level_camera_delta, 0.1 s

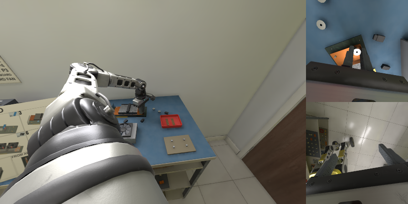R 394 219 -258, 0 100 0, 54 0 -84, 110. L -78 477 554, 0 100 0, -55 0 -84, 18. Base. Head 57 36. Camera 1361, 0 58 81, 100 0 0

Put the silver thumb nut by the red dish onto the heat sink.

L500500500500557500482 B500500500 E499500
